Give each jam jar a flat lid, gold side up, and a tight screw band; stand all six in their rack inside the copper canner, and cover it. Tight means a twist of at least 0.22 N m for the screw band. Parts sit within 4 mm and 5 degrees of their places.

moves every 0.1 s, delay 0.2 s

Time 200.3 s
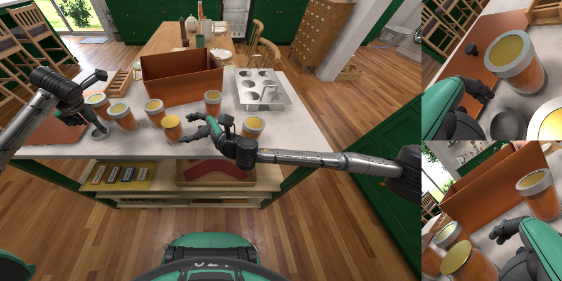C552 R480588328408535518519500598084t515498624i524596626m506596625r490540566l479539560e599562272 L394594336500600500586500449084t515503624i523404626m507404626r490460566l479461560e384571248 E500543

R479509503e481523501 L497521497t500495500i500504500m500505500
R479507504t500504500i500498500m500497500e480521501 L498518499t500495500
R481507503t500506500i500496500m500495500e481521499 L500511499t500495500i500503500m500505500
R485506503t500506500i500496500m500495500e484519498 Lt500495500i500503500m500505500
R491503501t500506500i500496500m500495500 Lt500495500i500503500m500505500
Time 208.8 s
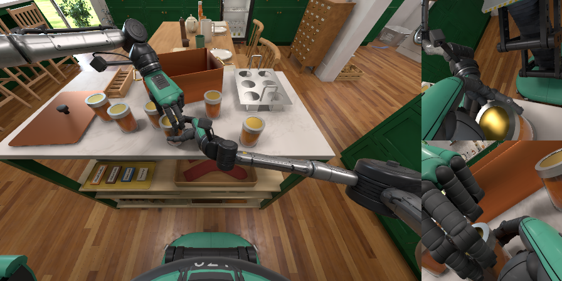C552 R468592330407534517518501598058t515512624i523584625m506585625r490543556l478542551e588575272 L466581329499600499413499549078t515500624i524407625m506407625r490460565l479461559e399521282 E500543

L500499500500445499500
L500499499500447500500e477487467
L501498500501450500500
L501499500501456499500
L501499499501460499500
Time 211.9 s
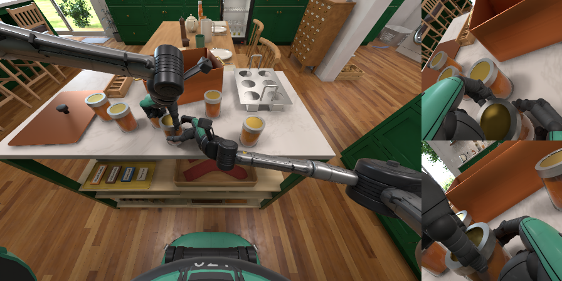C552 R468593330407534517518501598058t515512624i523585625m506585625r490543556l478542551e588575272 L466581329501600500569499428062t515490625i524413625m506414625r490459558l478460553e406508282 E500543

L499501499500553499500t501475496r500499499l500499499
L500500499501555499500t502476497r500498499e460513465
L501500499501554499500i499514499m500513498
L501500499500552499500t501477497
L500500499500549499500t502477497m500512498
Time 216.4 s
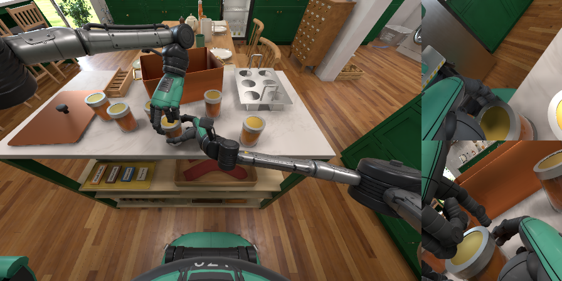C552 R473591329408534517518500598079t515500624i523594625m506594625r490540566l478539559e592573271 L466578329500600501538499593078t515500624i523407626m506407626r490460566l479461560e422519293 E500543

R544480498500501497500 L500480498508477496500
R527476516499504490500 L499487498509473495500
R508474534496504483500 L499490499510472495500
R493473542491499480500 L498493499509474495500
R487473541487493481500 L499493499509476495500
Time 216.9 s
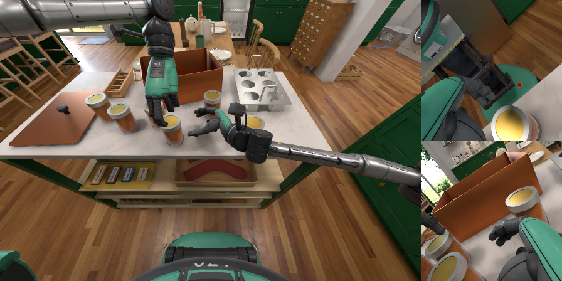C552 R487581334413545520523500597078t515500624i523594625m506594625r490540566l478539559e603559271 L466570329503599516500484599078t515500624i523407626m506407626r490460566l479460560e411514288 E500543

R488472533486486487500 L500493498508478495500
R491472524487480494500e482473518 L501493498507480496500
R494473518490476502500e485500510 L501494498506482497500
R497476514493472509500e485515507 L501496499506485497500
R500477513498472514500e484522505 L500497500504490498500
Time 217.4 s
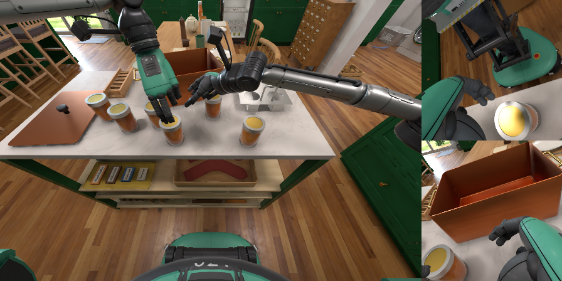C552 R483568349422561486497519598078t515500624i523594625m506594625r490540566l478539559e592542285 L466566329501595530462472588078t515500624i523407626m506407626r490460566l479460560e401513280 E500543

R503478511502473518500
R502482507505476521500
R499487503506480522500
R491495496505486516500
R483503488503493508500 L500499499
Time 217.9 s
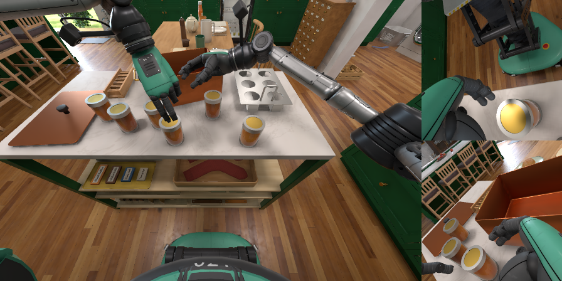C552 R483557352421538452450506586078t515500624i523594625m506594625r490540566l478539559e581555287 L466566329500594534453470583078t515500624i523407626m506407626r490460566l479460560e398512278 E500543

R484505487501498503500
R492504493
hold
hold
hold
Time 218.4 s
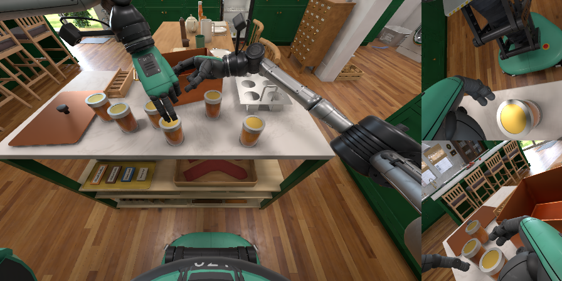C552 R478558349422534448444500583078t515500624i523594625m506594625r490540566l478539559e578559287 L466566329500594534454470583078t515500624i523407626m506407626r490460566l479460560e398512278 E500543

B501501496
B504505485
B507510470
B511515456
B515519444
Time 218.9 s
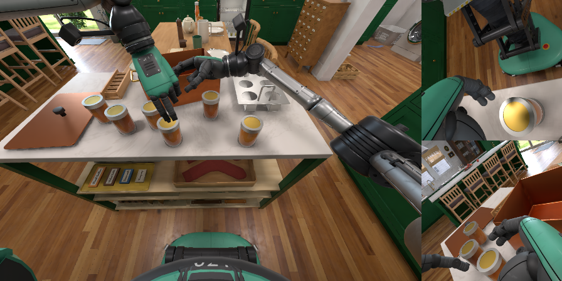C552 R478558349422534448445500583078t515500624i523594625m506594625r490540566l478539559e577559288 L466565329500594534454470583078t515500624i523407626m506407626r490460566l479460560e397512277 E500543

B518522434
B519523427
R500500500 B520524424
B520524425
B519523429
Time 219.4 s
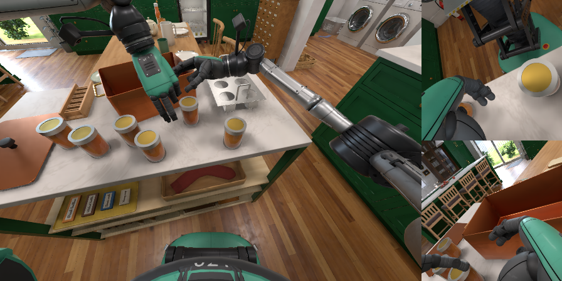C552 R478558349422534448445500583078t515500624i523594625m506594625r490540566l478539559e577559288 L466566329500594534454470583078t515500624i523407626m506407626r490460566l479460560e398512275 E500543

B517521436
B514518446
B510514460
B506509475
B503503489
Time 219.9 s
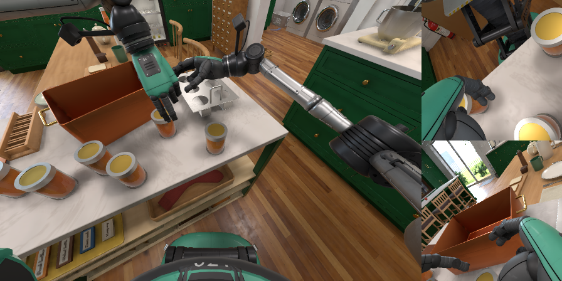C552 R478558349422534448445500583078t515500624i523594625m506594625r490540566l478539559e578559286 L466566328500594533454470583078t515500624i523407626m506407626r490460566l479460560e398512278 E500543

hold
hold
hold
hold
R501501503503498493500t500505500i500496500m500496500 L496493511507503500500t500497500i500502500m500503500
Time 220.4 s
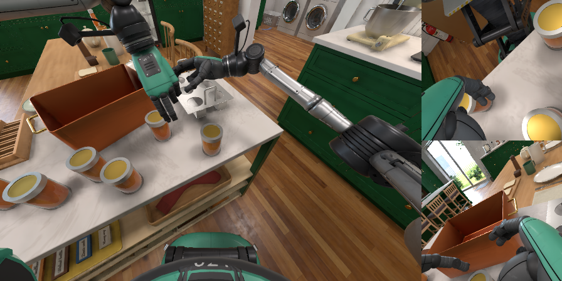C552 R477558349422534448445500583078t515500624i523594625m506594625r490540566l478539559e578559287 L466566329500594534454470583078t515500624i523407626m506407626r490460566l479460560e398512278 E500543

R503501506507496485500t500510500i500490500m500491500 L494485523514507500500t500491500i500508500m500509500
R504501508510495478500t500513500i500487500m500488500 L492478533520510501500t500488500i500511500m500512500
R505503509512494474500t500513500i500488500m500488500 L491476538523511501500t500488500i500511500m500512500e499493496
R505503510513493471500t500512500i500488500m500488500 L489474542524512500500t500489500i500511500m500512500e498493495
R504503510513493470500t500510500i500488500m500488500 L488474542525512501500t500490500i500512500m500512500e497495495
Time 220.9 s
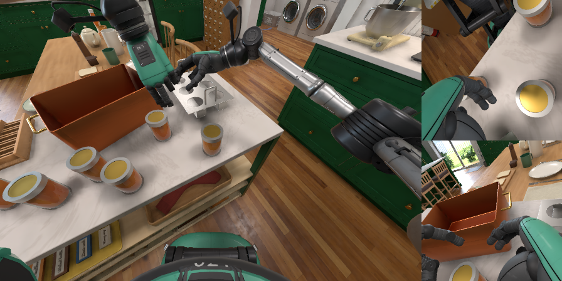C552 R480560352438560449440507580053t515513624i523581625m506581625r490540566l478539559e574548291 L463557342505583556464449578055t515488624i523417626m506419626r490460566l479460560e398510277 E500543

R504503511514493470500t500509500i500490500m500490500 L488474543526512501500t500491500i500512500m500507500e495499495
R504504510514493471500t500502500i500495500m500495500 L489475542526512501500t500492500i500506500m500506500e495501496
R504505510514493471500t500502500i500498500m500497500 L489475543525513500500t500497500i500504500e496503498
R504506510514493470500t500499500m500499500 L489475543525513500500t500497500e495506498
R504506510514493470500t500508499i500495499m500496499r500500499l501500499 L488476543525512501500t500496499i500504499m500503499l500500499e496506499
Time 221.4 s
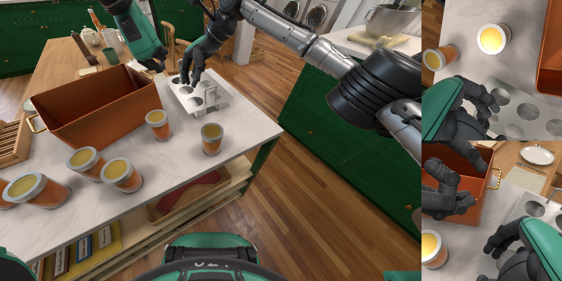C552 R484564358485591462438522575030t515523624i523568625m506568625r490540566l478539559e561531296 L458543365521552583480419555029t515476625i523431626m506432626r490460566l479460560e396510275 E500543

R503507509514493470500t500501500i500499500m500499500r501500500l501500500 L489478540524511501500t500498500i500501500m500501500l500501500e498506501
R503508508513493471500t500505499i500498499m500497499r500500499 L491481533520509500500
R503509508513493471500t500499501i500502501m500502501r500500501 L493486525515507500500
R504508509514492471500 L496491515509504500500
R504510509514492471500
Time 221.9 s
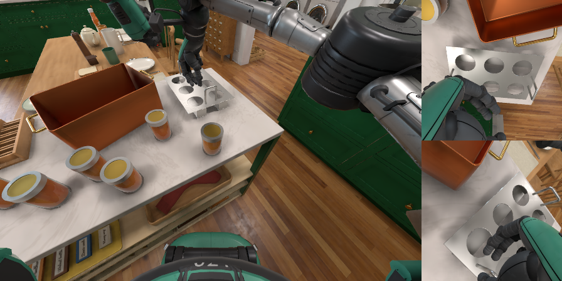C552 R489567364544589487446538575024t515527624i523566625m506566625r490540566l479539559e543522294 L454531385537518591488404524026t515474624i523433626m506433626r490460566l479461560e395513276 E500543

R503510508513493472500e469510493
R503510507512494474500e473516494
R502509505509494479500e480517495
R502507504507495484500e487514497
R501503502504497491500
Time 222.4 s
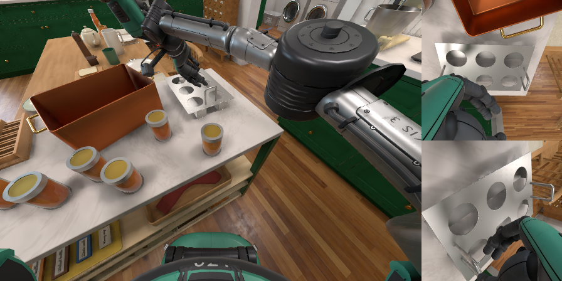C552 R492571369577564507456545578026t515526625i523567626m506568626r490540566l479539559e529527292 L454531386538517591488403523026t515473625i523433626m506433626r490460566l479461560e396513276 E500543

hold
R500500500
hold
hold
hold
L501500500
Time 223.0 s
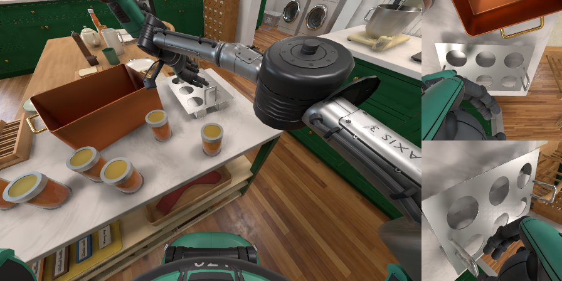C552 R493572369581557511457546578026t515526625i523567626m506568626r490540566l479539559e527529291 L454531386538517591488403523026t515473625i523433626m506433626r490460566l479461560e395513276 E500543

L502500500
hold
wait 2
R510504500500501500500
R519508499501502500500t500504500i500496500m500497500e525508509
R523511500t500507500i500493500m500494500
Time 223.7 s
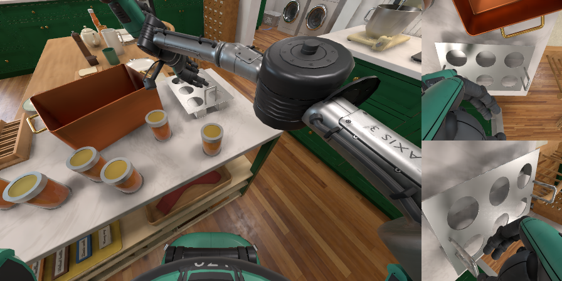C552 R493572369581557511457546578026t515526625i523567626m506568626r490540566l479539559e529529292 L454531386538517591488403523026t515473625i523433626m506433626r490460566l479461560e396513277 E500543

R519511501
R511507501t500506500i500493500m500494500
R503503500t500505500i500493500m500494500
Rt500506500i500493500m500494500
Rt500506499i500493499m500494499
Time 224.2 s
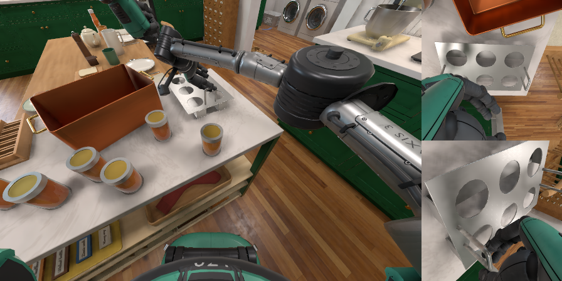C552 R501576370581557510458545579008t515535625i523557626m506559626r490540566l479539559e538532294 L454531386538517591488403523026t515473625i523433626m506433626r490460566l479461560e396514277 E500543

Rt500506499m500499499
Rt500507498i499496499m500495498r500500499
Rt502519492i498491496m499489494r500500497l500500498
Rt503529485i496486493m499483491
Rt502523489i497489495m499486493r500500497l501500497
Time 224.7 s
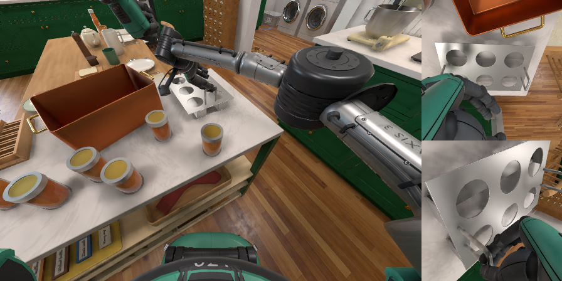C552 R501577370581557510459545579000t516540624i523551625m506557626r490540565l479539559e538532294 L454531386538517591488403523026t515473625i523433626m506433626r490460566l479461560e396514277 E500543

Rr500500497
R501498500i499490496r500500497l501500498
R501497500t503523489i498489495m498486493r500500497l500500498
Rt504526487i497488494m498484492r500500497l500500498
Rt504529485i496487493m497482491l500500498
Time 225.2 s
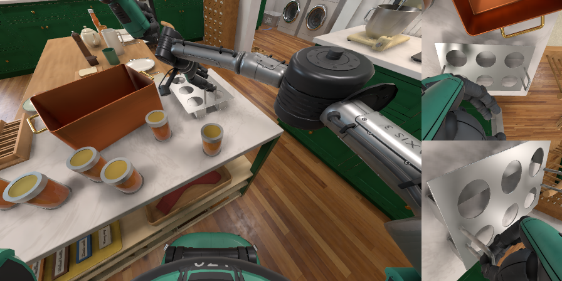C552 R502576370581557510458545579000t516541623i523549624m508557625r490540560l479539555e538532294 L454531386538517591488403523026t515473625i523433626m506433626r490460566l479461560e396514276 E500543

Rt504531484i496486493m497482490r500501497l500501498 L500499499
Rl500501498
R502499497
R504499492
R508499487t507530484r499501499l500501499
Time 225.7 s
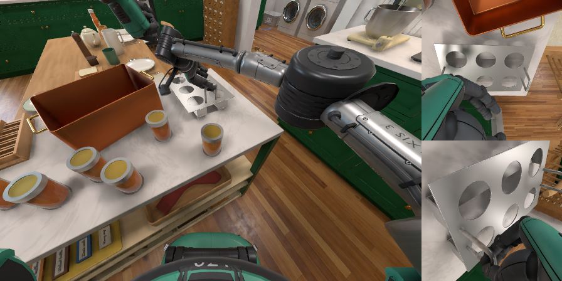C552 R502576369581557511458545579000t514542623i522548624m504556625r490541557l479540552e539532295 L454531386538517591488403523026t515473625i523433626m506433626r490460566l479461560e396513276 E500543

R511499482
R513499478
R514499476t507529485i497485492m501483491r500502499
R514499475
R514499475499501500500
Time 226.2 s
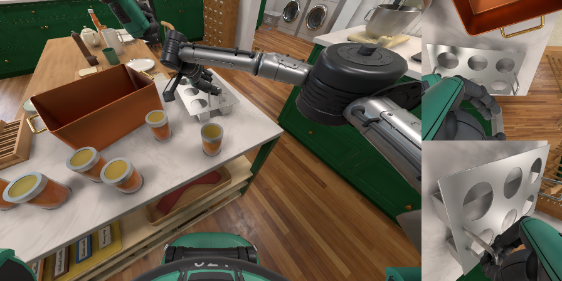C552 R508576359581557511458544579000t515543623i523549624m506555625r490542556l478541551e551532296 L454531386538517591488403523026t515473625i523433626m506433626r490460566l479461560e396514276 E500543

R513499475t504529484m498486493
R513499476i495484492e519497499
R511499480t504530484
R508498484
R505498490t505530484i495483491
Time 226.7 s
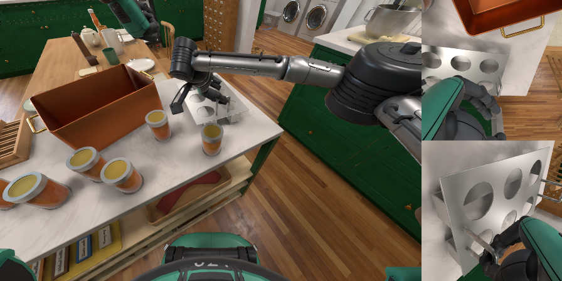C552 R514576347581557511458545579000t515544623i524549625m509553624r490543556l478541551e563531295 L454531386538517591488403523026t515473625i523433626m506433626r490460566l479461560e396513276 E500543

R502499495
hold
Rt504523489i497486493m496490495
Rt503520491i497488494
hold
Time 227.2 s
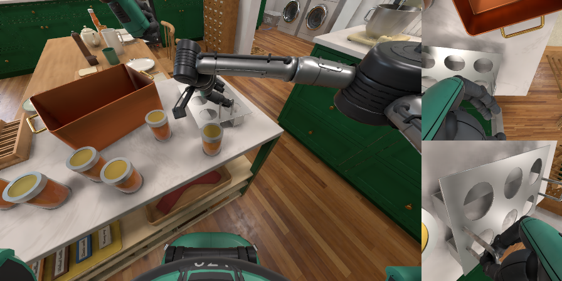C552 R515576345581557510458545579000t513544623i520550625m507553625r490543556l478541551e565531295 L454531386538517591488403523026t515473625i523433626m506433626r490460566l479461560e396513276 E500543

L502502500
L510513504
L519528509501499501500
L527541515502498502500
L532548517502497503500e522510520
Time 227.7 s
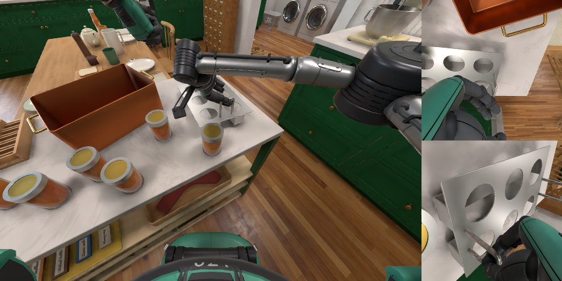C552 R515576346581557510458545579000t512544623i519550625m505552624r490543556l478541551e565531295 L459539389537516592488403522026t515473625i523433626m506433626r490460566l479461560e398515279 E500543

L534553518502497503500e527509521
L535553518502498502500
L534552517502498502500
L532550516502498502500
L527540513502498502500
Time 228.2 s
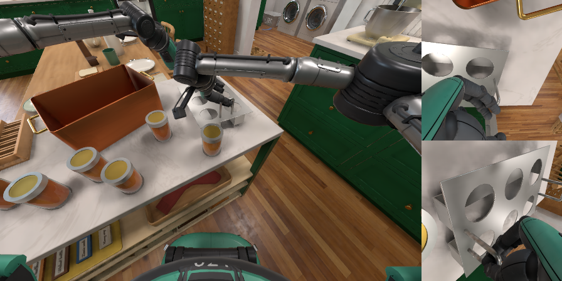C552 R515577346581557510458545579000t512544623i519550625m505552624r490543556l478541551e565531295 L477566398532515594492402518025t515473625i523433626m506433626r490460566l479461560e412522290 E500543

L520530509
L510516505501499501500
hold
hold
hold
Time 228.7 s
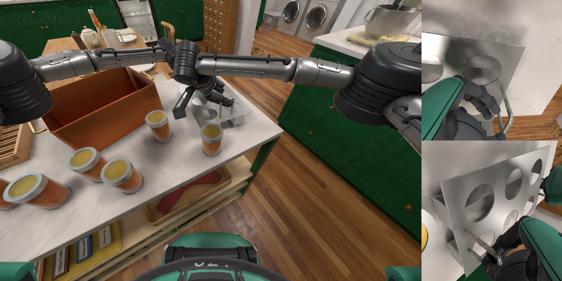C552 R515577346581557510458545579000t512544623i519550625m505552624r490543556l478541551e565531295 L483577402530513594494402516025t515473625i523433626m506433626r490460566l479461560e422529294 E500543

hold
hold
L504501510500499500500e513500503
L508502519500498500500t500497500i500504500m500503500
L510503522t500495500i500506500m500506500
L508503520t500495500i500506500
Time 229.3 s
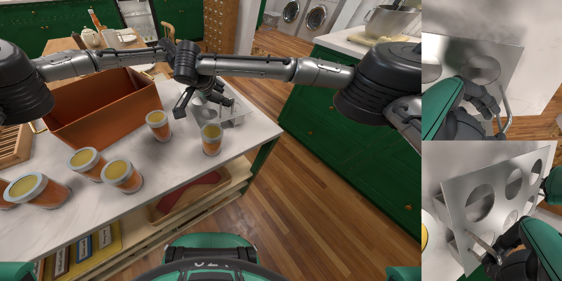C552 R515576346581557510458545579000t512544623i519550625m505552624r490543556l478541551e565531295 L484577405529513595493402516025t515473625i523433626m506433626r490460566l479461560e428529296 E500543

L504501512t500495500i500506500m500506500
R500499499 Lt500495500i500506500m500505500
Lt500495500i500507500m500506500
Lt500495500i500507500m500506500
Lt500495500i500506499m500501499
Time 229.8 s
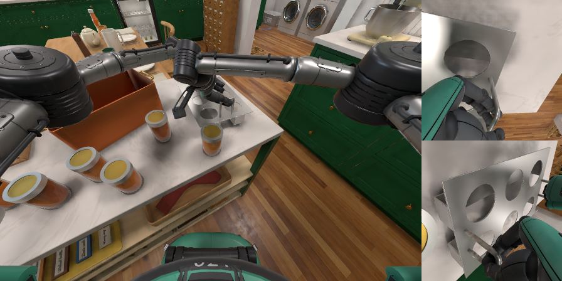C552 R515576346581557510458545579000t512544623i519550625m505552624r490543556l478541551e565531295 L487578411529514595493402516009t515466625i523442626m506442626r490460566l479461560e435533297 E500543

hold
Lt501487495i499507497m500508496r500500499l500499499
Lt502476489i497511495m499516493r500500497l501500497
Lt504468483i496515493m498520490l501500497
Lt503472486i497512495m498517491r500500497l501500497
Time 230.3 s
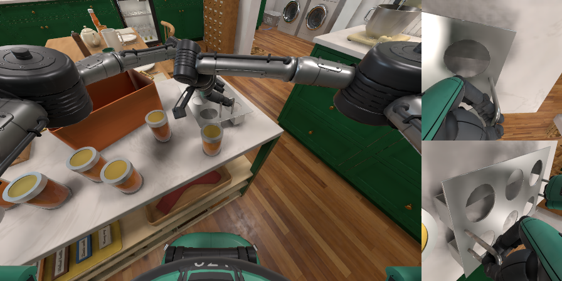C552 R515576346581557510458545579000t512544623i519550625m505552624r490543556l478541551e565531295 L487578411528514595493402516000t516461624i523450625m507444625r490460565l479461559e435533297 E500543

Lt502478490i498508497m498514493r500500497l501500497
L501499498
Lr500500497l500500498
Rt506523490i501488495m500491495 Lt503477489i498509496m500515492r499500497l500500498
Rt506526487i500486494m500489494 Lt504473487i498511495m501516491
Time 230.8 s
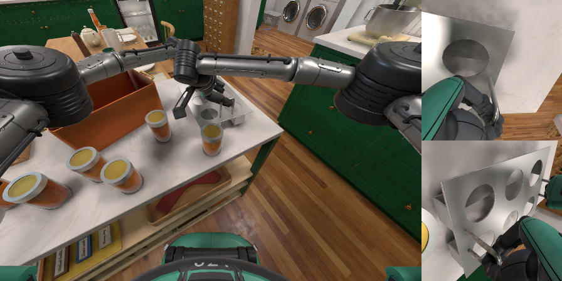C552 R515576345581557510458545579000t512543623i519550625m505551624r490543556l478541551e565531295 L487578411528514595493402516000t515460624i522451625m504445625r491460561l480461555e435533297 E500543

Rt506529485i499484493m500488493 Lt505470484i498512494m501517490r500499498l500499498
R500494501t506529484i497484492m500487493 L501495498t505468483
R500487500i496484492 L500488498i499512494
R499478500t505530484 L501478498t504470484i499514494m498517490r499499499l500499499
R499471500i496484492 L501470498501500499500
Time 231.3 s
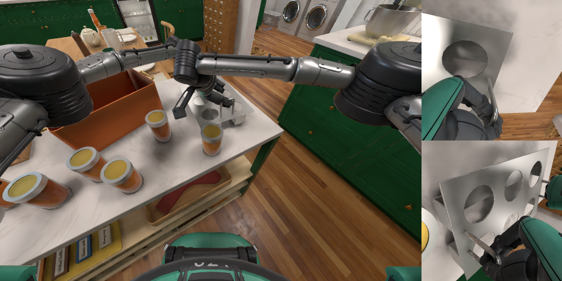C552 R515575345581557510459545579000t514544623i522549625m505550624r490543556l478541551e565530295 L487577411528514595494402516000t515459623i521451625m507446625r491460557l479460552e435532297 E500543

R500465500 L501464498t502469484i496512495m497518490r499499499
R499460500i495484492e498473497 L501460498i499516492r500498499l500499500
R499457500t505530484e497461494 L502456498500501500500
R499455500e496460492 L501455498
R500456500m499488492e495465491 L501456497i497513494m498519489e502489498
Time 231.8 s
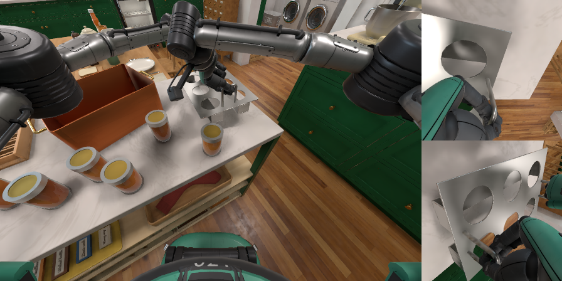C552 R515557345581557510458545579000t514544623i522549625m506550624r490543556l478541551e565519293 L487558411528513595493402516000t515459623i522451625m507446625r490457556l478458551e434525296 E500543

R500458501e494468491 L501459497e504482497
R500464501t506530483e494476492 L501465498i496511495e507481497
R500469501 L501467499i496507497m498518490
R500479500i496483491 L502479498t503468483i496509496m499519489
R499489500m498488493 L502489498i497513494
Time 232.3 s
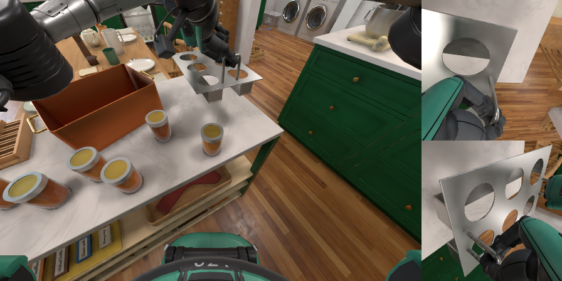C552 R515538345581558510458545579000t515544623i522549625m507550623r490543556l478541551e563505290 L486540411527513595492402516000t516459623i523451625m506447625r490457556l478458551e438517295 E500543

hold
R500498501t506530484 L500498498
Lt502468483i495508496m499517489
B501499503
Ri495483491 B503497513
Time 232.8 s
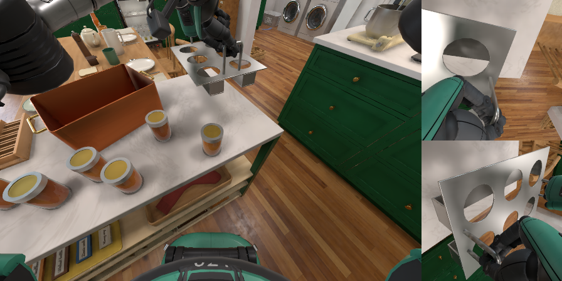C552 R515535345581558510458545579000t515545623i523548625m506550623r490543556l478541551e562504289 L487537411527513595492402516000t516460624i524453624m506447625r490457556l478458551e439516295 E500543

Li497512494m499518489 B506494528
Rt506530483 B510492543
B513489555
Rt507530483 Lt501468483i495508497 B515487565
R500500501 B517486572
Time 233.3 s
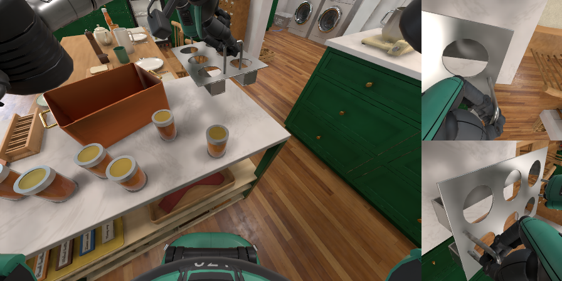C552 R515535345581558510458545579000t515545623i523549625m506550623r490543556l478541551e562504289 L487537411527513595492402516000t517460624i525454624m507447625r490457556l478458551e439516295 E500543

B518485576
Li496514493 B517485576
B516486572
B515487565
Rt508530484i495482491 B513489556
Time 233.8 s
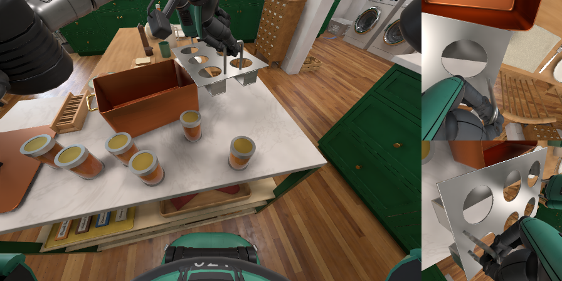C552 R515535345581558510458545579000t515545623i523549625m506549623r490543556l478541551e562504289 L486537411528513595493402516000t516459623i523451625m506447625r490457556l478458551e438516295 E500543

B510491544
B507494529
Ri494481490 B503497513
hold
hold
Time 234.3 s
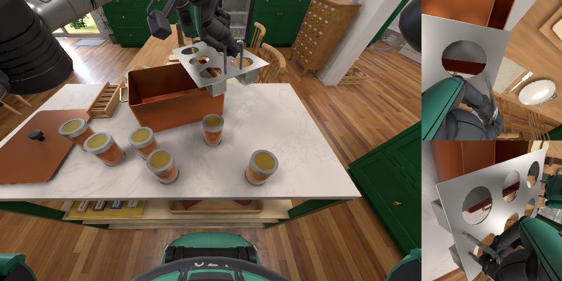C552 R515535345581558510458545579000t516545623i524549625m506549623r490543556l478541551e562504289 L486537411528514595493402516000t516458623i522451625m506447625r490457556l478458551e438516295 E500543

R501498500500497500500t507530483 L496498494500498500500
R502499503500493500500 L490499493500494500500t502470484i497513494
R503499505499490500500 L483500491500491501500
R503499505499488501500 L480499489500488501500
R503499507499486501500t508530483 L477498486499486501500
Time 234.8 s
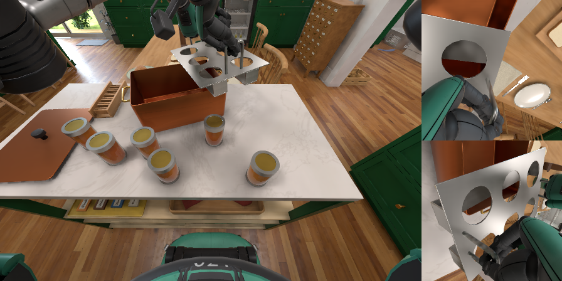C552 R516535346580557517452545575000t516545623i523549625m506549623r490543556l478541551e565505289 L482537410520514597492402516000t515458623i522451625m506447625r490457556l478458551e434514294 E500543

R504499508499484501500i494480489 L475499484499485501500
R503499510499483501500 L475499483499485501500
R502499511499483501500 L476499482499484501500e486487491
R501499512499483501500 L477499482499484500500e490485492
R501500512499483501500 L478499481499484501500e491489493
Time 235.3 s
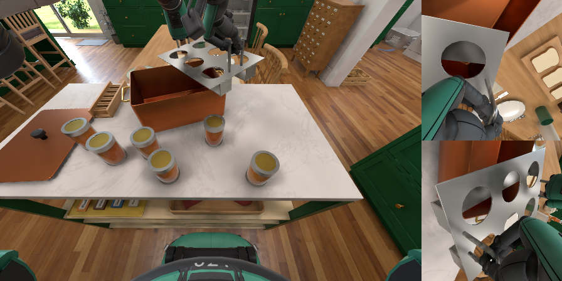C552 R517535351573559535435545561000t516545623i524549625m506549623r490543556l478541551e574507288 L469537404496515599490402515000t515458623i521450625m506447625r490457556l478458551e426509291 E500543

R500499513499484501500 L479498480500484501500t501470484m498519488e491490493
R499501513499484501500 L480500479499484501500
R497499515499483501500 L481498480499484501500
R496500515499483501500t509530483e506505499 L482498480499484501500
R495499516499483502500i494480489 L483498479500483501500
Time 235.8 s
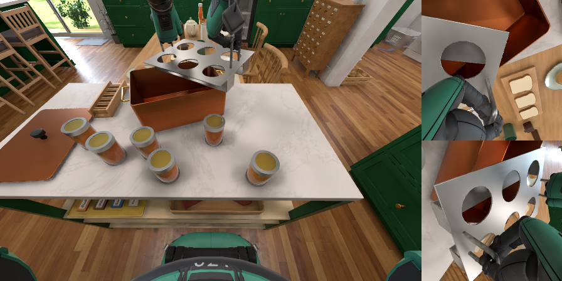C552 R517536359558561555418545536000t516545623i524549625m506549623r490543556l478541551e580511287 L454538394464517592487402513000t515458623i521450625m507447625r490457556l478458551e422504288 E500543

R494499516499483501500 L484498478499483501500
R493500517499483501500 L485498478499484501500
R492500517499483501500 L486499479499484501500
R491500518499483501500 L487499479499484501500
R490500518500483501500 L489498479499484501500e504493498
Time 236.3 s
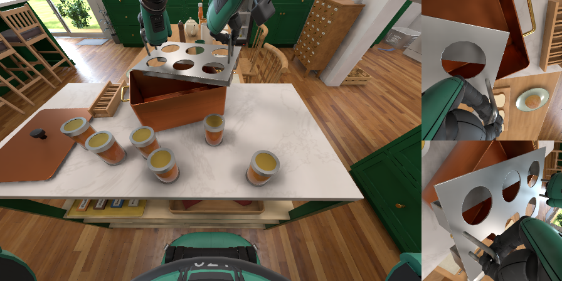C552 R515536368539563568411544510000t516545623i523549625m506549623r490543556l478541551e581515288 L443537384439517577485402510000t515458623i521450625m507447625r490457556l478458551e421502286 E500543

R488500518500483502500 L490498479500484501500
R487499517499483502500 L491498479500484501500
R486501517499483501500 L492499479499484501500
R484500518500483501500t510530483 L492498480499484501500
R484500518500483501500 L494498481499484501500
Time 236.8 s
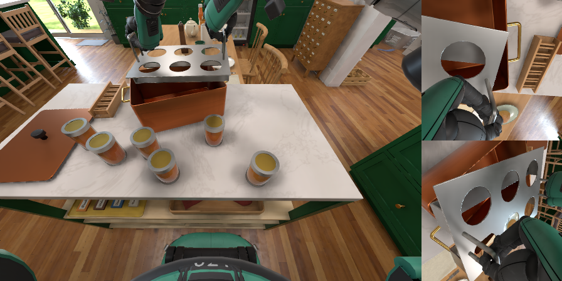C552 R510537378519565574411542485000t516545623i523549625m506549623r490543556l478541551e575519291 L437538374421517559484402507000t515458623i521450625m507447625r490457556l478458551e422500286 E500543

R484500517500484501500 L495498482499485501500
R485500513500487500500 L497498484499487501500
R487500510500490500500i494479488 L498498487499490501500
R491499505500494500500 L500499492
R495498501500497500500
